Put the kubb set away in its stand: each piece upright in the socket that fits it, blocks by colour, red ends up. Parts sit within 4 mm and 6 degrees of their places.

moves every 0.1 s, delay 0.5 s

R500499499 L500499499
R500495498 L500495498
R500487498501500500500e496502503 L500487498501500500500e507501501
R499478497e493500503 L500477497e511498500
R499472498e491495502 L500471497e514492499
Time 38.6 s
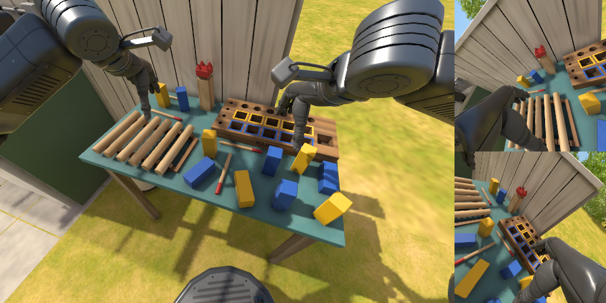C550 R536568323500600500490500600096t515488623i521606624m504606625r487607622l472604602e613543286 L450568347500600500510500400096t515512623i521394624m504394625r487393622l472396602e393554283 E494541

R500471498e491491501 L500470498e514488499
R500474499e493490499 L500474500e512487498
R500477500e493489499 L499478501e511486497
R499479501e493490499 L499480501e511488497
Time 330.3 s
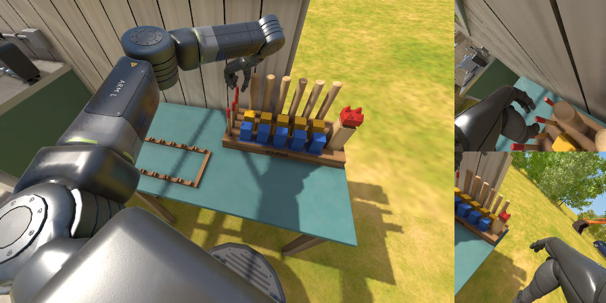C553 R620569272504598517527483595096t515488623i523606624m506606625r490540567l479539560e621552167 L507596396499600500579500439026t515474624i524433625m507432625r490460566l478461560e459543341 E531550

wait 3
L498507498503500501500t500501500i500499500m500499500
L498515496506500502500
L497520496i500499500
L497518499
L497516500
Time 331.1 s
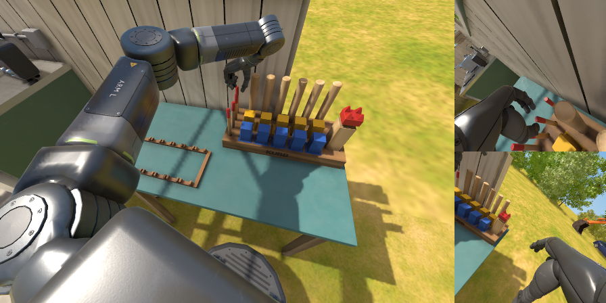C553 R620569272504598517527482595096t515488623i523606624m506606625r490540567l479539560e621552167 L507596396499600500579500439026t515474624i524433625m507432625r490460566l478461560e458543341 E531550

L497513500
hold
hold
L499499499
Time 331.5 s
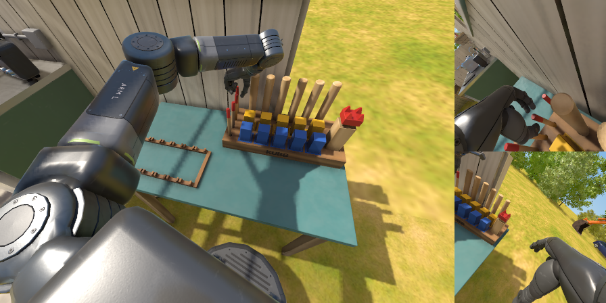C553 R620569272504598517527482595096t515488623i523606624m506606625r490540567l479539560e621552167 L506603395497600505579505439028t515475624i524432625m507431625r490460566l478461560e457547341 E531550

hold
hold
Lt500495500i500505500m500505500
hold
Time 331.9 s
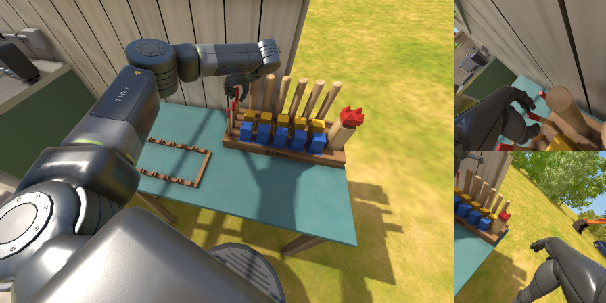C553 R620569272504598517527482595096t515488623i523606624m506606625r490540567l479539560e621552167 L506607395497600505579505439028t515475624i524432625m507431625r490460566l478461560e457549341 E531550

Li500505500m500505500
Lt500496500i500505500m500505500
Li500505500m500505500
Lt500497500i500505500m500505500
Lt500496500i500505500m500505500
Lt500496500i500505500m500505500
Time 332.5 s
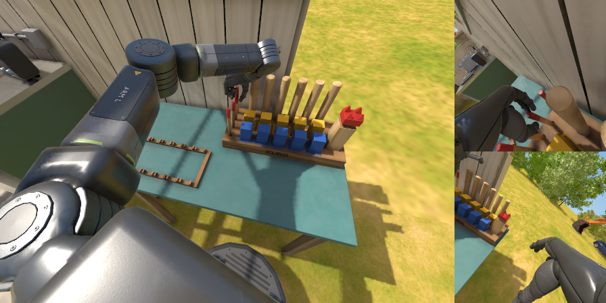C553 R620569272504598517527483595096t515488623i523606624m506606625r490540567l479539560e621552167 L506607395497600505579505439019t515470624i524436625m507436625r490460566l478461560e457549341 E531550

Lt500498500i500506500m500506500
Lt500498499i499502499m499502499
Lt501493498i499502499m499502498r500500499l500499499
Lt501487496i498503498m499503497r500500497l501500497
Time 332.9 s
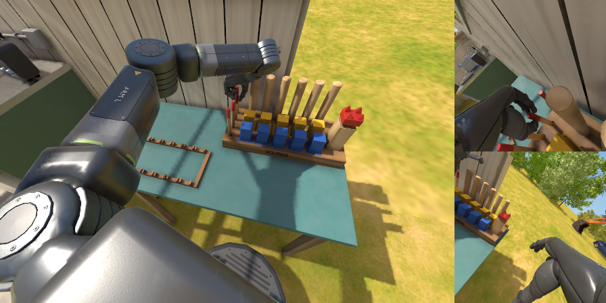C553 R620569272504598517527482595096t515488623i523606624m506606625r490540567l479539560e621552167 L506607395497600505579505439010t515467624i524442626m507442625r490460566l478461560e457549341 E531550

L498497501499500499500i499505498m500504498l501499497
L498492503496500496500i499506498m500505498r500500497e498493500
L498491504494500495500i499507498r500500497l501499498
L498495503495500496500l500500498
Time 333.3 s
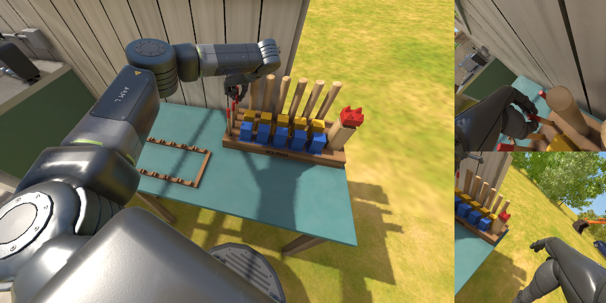C553 R620569272504598517527482595096t515488623i523606624m506606625r490540567l479539560e621552167 L506607395497600505579505439007t515467624i524444626m506444625r490460566l478461559e457549341 E531550

L498500501497500497500t501489497r500500497l500500498
L499502500
L499502499r500499497l500499498
L499502499
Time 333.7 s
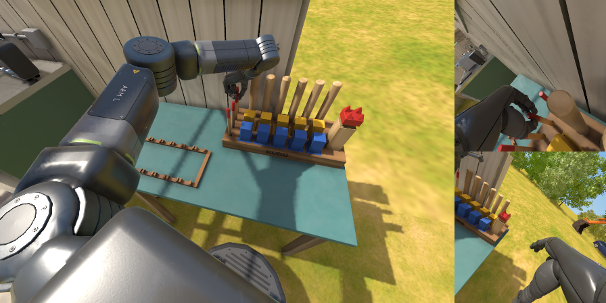C553 R620569272504598517527483595096t515488623i523606624m506606625r490540567l479539560e621552167 L505605396501600500579499439006t515465624i524444626m506444625r490460562l479460556e457547341 E531550

L499502499
L499503499r500499498l500499498
L500502499500500501500
L500500499502500503500
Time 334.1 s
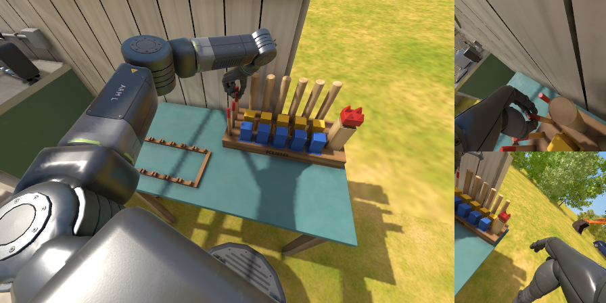C553 R620569272505598517527482595096t515488623i523606624m506606625r490540567l479539560e621552167 L505606396504600498579496439006t515465624i524445626m506444625r490460559l479460554e456547341 E531550

L500500499503500504500r499499499
hold
hold
hold
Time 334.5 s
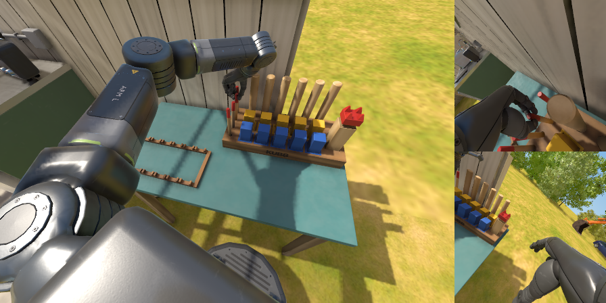C553 R620569272504598517527482595096t515488623i523606624m506606625r490540567l479539560e621552167 L505607396503600498579496439006t515465624i524445626m506444625r490458557l478458551e457548341 E531550

Lt500494498i499503499m500502499
Lt501500500i500501500m500501500
Lt500501500i500499500m500499500
Lt500501500i500498500m500498500
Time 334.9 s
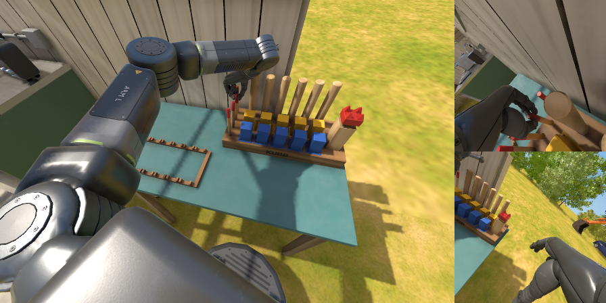C553 R620569272504598517527482595096t515488623i523606624m506606625r490540567l479539560e621552167 L506607396500600500579501439006t515465624i524445626m506444625r490458556l478458551e458548341 E531550

Lt500502500i500497500m500497500
Lt500503500i500497500m500497500
Lt500508500i500490500m500491500r500500503l501502502
Lt500506500m500491500r500501504l501503503
Lr500502507l500502505
Li499497500l500501504
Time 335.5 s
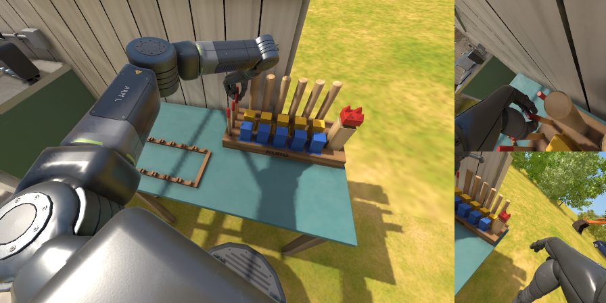C553 R620569272504598517527483595096t515488623i523606624m506606625r490540567l479539560e621552167 L506607396500600500579500439010t515467625i524442626m506442625r490458556l478458551e458548341 E531550

Lr500500504
Lr500500502l501500502
L499495499r500500502
L500489499l501500502
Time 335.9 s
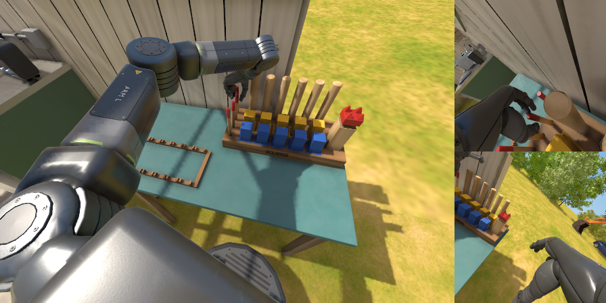C553 R620569272504598517527482595096t515488623i523606624m506606625r490540567l479539560e621552167 L506607396500600500579500439026t515474625i524433626m506433625r490459560l479461554e458548341 E531550

L501479499r500500502
L502469499
L502472499l500500501
L500484499
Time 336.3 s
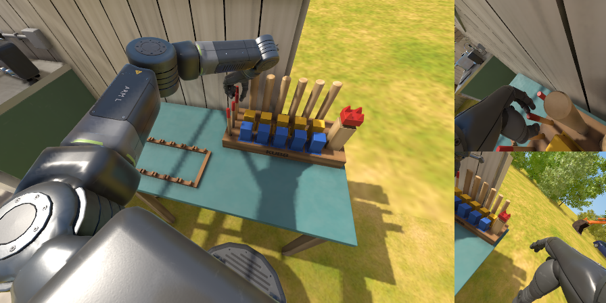C553 R620569272504598517527483595096t515488623i523606624m506606625r490540567l479539560e621552167 L506607396500600500579500439027t515474625i523432626m506432625r490459564l479461558e458548341 E531550

hold
hold
hold
L497492493502505498500
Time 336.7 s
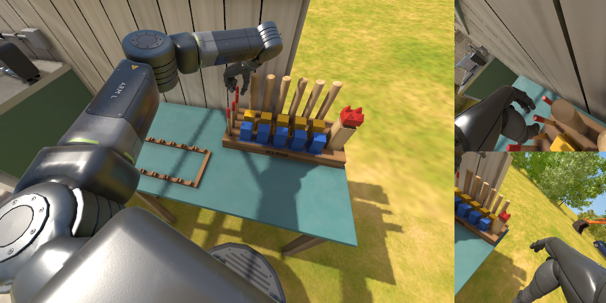C553 R620569272504598517527482595096t515488623i523606624m506606625r490540567l479539560e621552167 L507597396500600500579500439027t515474625i523432626m506432625r490459566l479461559e458544341 E531550

L495484486504510496500
L492478482505514494500e460487498
L492477480505516493500e459487496
L492477479505517493500e459489494
L492478479505517493500
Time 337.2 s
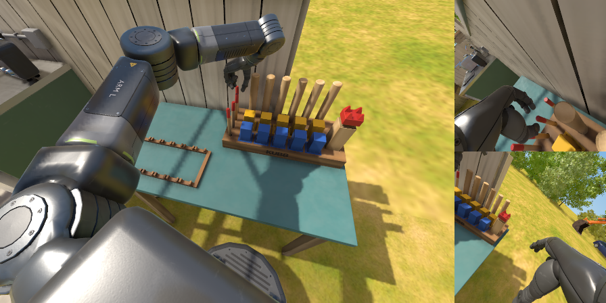C553 R620569272504598517527483595096t515488623i523606624m506606625r490540567l479539560e621552167 L507595395500600501578500438027t515474625i523432626m506432625r490459566l479461560e456543341 E531550

L491478480505517493500
L489479480505517493500
L487481480505517493500
L485483479505517493500
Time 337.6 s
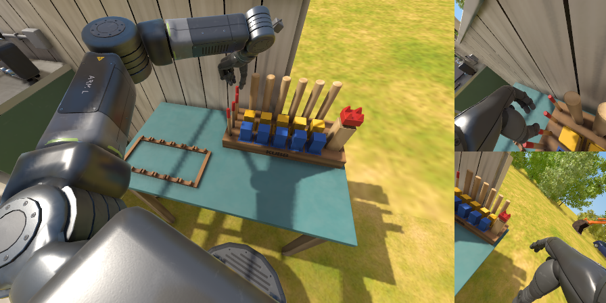C553 R620569272504598517527482595096t515488623i523606624m506606625r490540567l479539560e621552167 L504586388510599508563499422027t515474625i523432626m506432625r490459566l479461560e440538340 E531550

L482487479505517493500
L480490479505517493500
L477492479505518493500
L476493479505517494500
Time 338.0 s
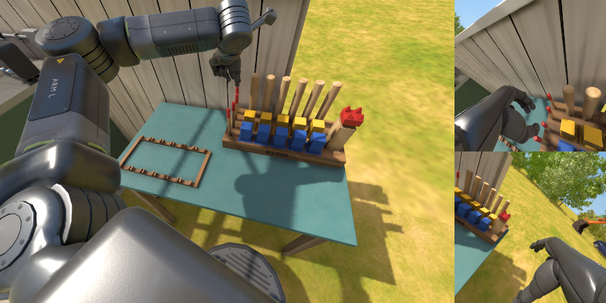C553 R620569272504598517527482595096t515488623i523606624m506606625r490540567l479539560e621552167 L501578380522597511542501409027t515474625i523432626m506432625r490459566l479461560e423538335 E531550

L476493479505517494500
L477493480505517493500
L478494481505517493500
L479494482505515494500
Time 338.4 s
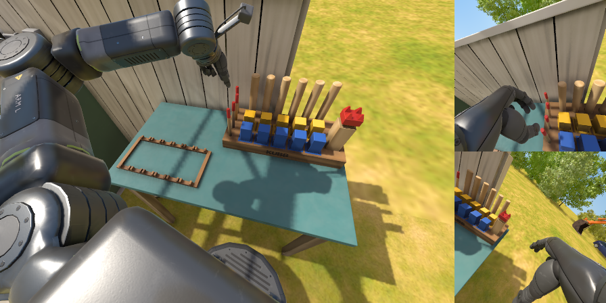C553 R621569272504598517527482595096t515488623i523606624m506606625r490540567l479539560e622552167 L494574371535593511518505402027t515474625i523432626m506432625r490459566l479461560e404542326 E531550

L482495485504513495500
L486496488503510495500
L493497494502506497500
L498499498
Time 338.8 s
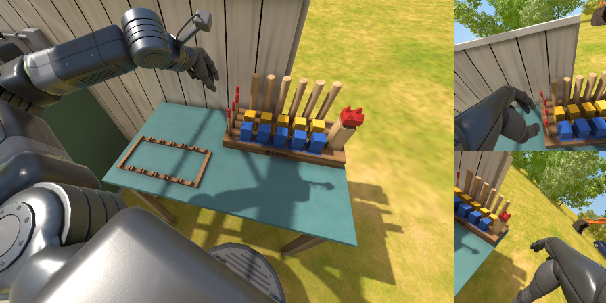C553 R621569272505598517527482595096t515488623i523606624m506606625r490540567l479539560e622552168 L485571363545589509495512401027t515474625i523432626m506432625r490459566l479461560e387549311 E531550

hold
L501500501499500500500
hold
hold
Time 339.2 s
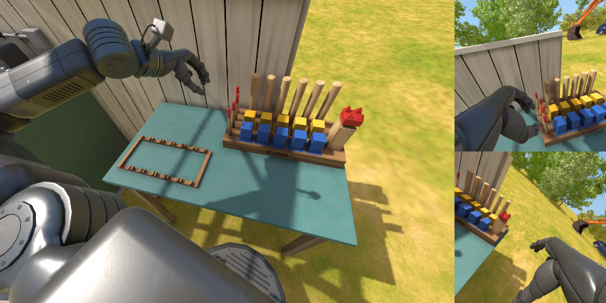C553 R621569272505598517527482595096t515488623i523606624m506606625r490540567l479539560e622552168 L479569357552585506482518403027t515474625i523432626m506432625r490459566l479461560e380553299 E531550

hold
hold
hold
hold
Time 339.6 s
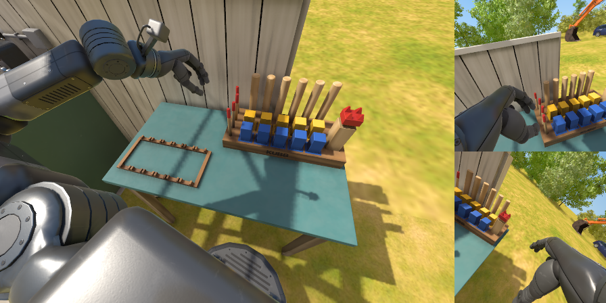C553 R621569272505598517527482595096t515488623i523606624m506606625r490540567l479539560e622552168 L479569357552585506482518403027t515474625i523432626m506432625r490459566l479461560e380553299 E531550

hold
hold
hold
hold
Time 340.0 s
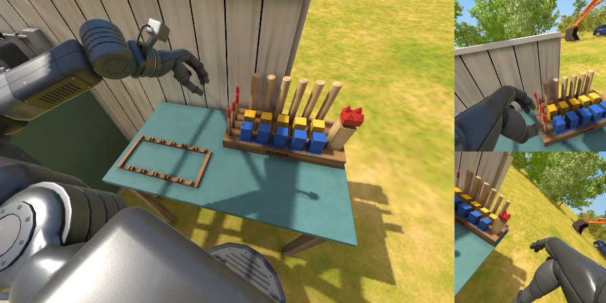C553 R621569272505598517527482595096t515488623i523606624m506606625r490540567l479539560e622552168 L479569357552585506482518403027t515474625i523432626m506432625r490459566l479461560e380553299 E531550

hold
hold
hold
hold
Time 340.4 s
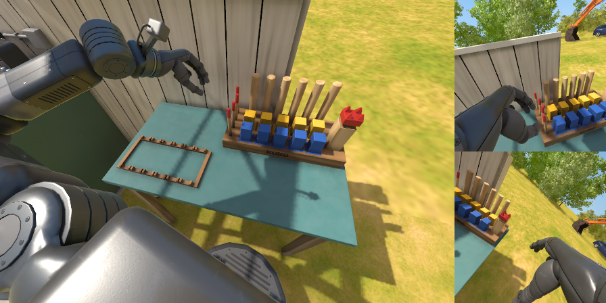C553 R621569272505598517527482595096t515488623i523606624m506606625r490540567l479539560e622552168 L479569357552585506482518403027t515474625i523432626m506432625r490459566l479461560e380553299 E531550

done
